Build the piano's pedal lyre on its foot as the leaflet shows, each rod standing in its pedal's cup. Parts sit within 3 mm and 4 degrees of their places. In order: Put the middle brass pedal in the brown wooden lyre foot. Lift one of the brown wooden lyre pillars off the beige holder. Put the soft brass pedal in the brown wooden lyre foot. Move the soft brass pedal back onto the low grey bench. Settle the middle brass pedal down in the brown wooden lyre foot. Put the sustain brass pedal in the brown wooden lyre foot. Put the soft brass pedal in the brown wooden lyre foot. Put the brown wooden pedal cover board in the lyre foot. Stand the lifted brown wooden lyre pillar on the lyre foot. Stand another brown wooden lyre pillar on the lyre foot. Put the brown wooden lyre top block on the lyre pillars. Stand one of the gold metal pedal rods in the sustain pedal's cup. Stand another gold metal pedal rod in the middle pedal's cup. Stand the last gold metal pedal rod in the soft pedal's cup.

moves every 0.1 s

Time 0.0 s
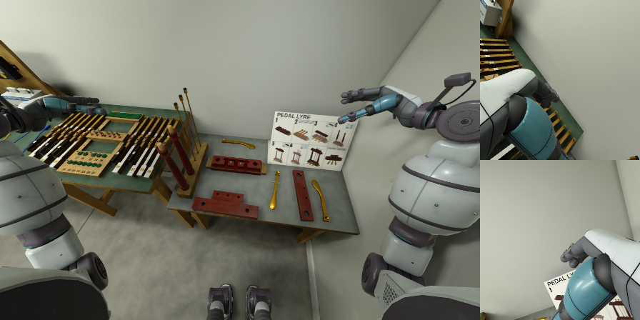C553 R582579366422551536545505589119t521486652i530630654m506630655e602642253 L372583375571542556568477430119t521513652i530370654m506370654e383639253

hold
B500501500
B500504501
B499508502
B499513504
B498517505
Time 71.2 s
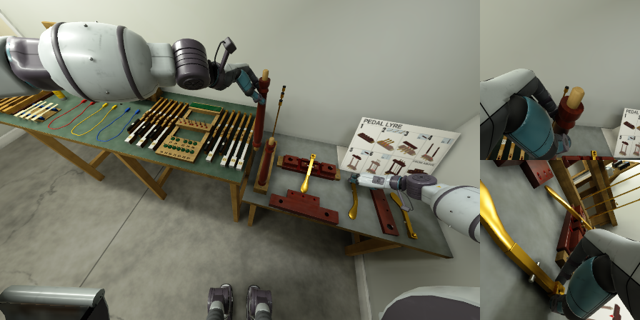C553 R652691360508586550406490532008t521536653i524574655m509556579e660580238 L515577380573568492489500401010t522462653i523421654m509444579e364531319

R500504500
R500500500501500500500
hold
R500500500
Rt504519494i503482493
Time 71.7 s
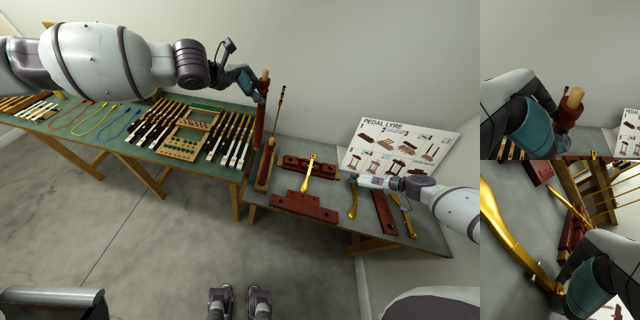C553 R652691360509586551406490532008t520537653i524574655m509556579e660580238 L515577381573568492489500401010t522462653i523421654m509444579e364531319

Rt501507498i501494498
R500499500t500499500i500501500
R500498500
Rt500499500
R500498500t500499500i500500499
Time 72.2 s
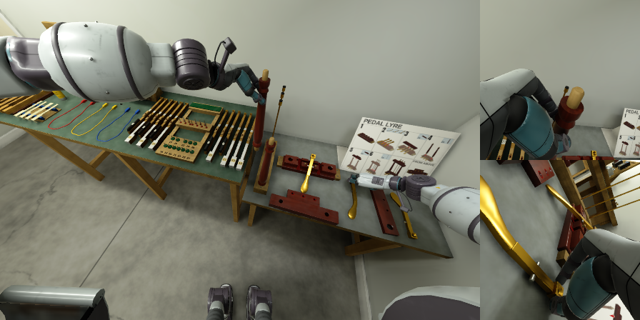C553 R652691360509586551406490532011t520534653i524577655m509556579e660580238 L515577380573568492489500401010t522462653i523421654m509444579e364531319

R500497500t500497500i500502500
R500496500t501494500i499509500m500499503
R500495500t501491500i498513500m500497505
R500493500t501494500i499509500m500499509
R500488500t500499500i499504500m500499509
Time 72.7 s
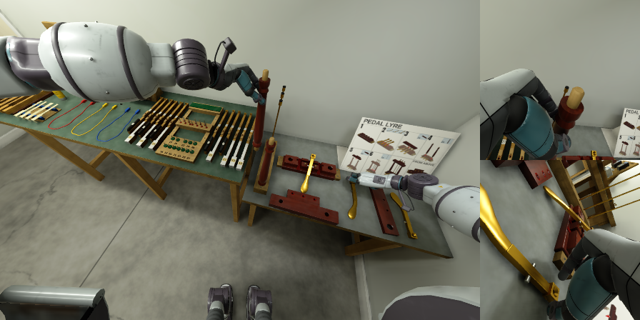C553 R652688360509585551406490532024t521526653i522588655m509554586e661579237 L515577380573568492489500401010t522462653i523421654m509444579e364531319

R499480500m500501508
R497473499m500500503
R492470498m500501502
R486471497m500501502
R485475497
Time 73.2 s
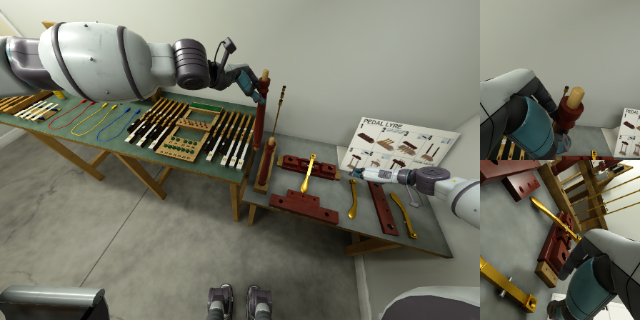C553 R648674360509585551406490532023t521528653i522589655m509554592e665568234 L515577381573568492489500401010t522462653i523421654m509444579e364531319

R487479498
R492488499
hold
hold
hold
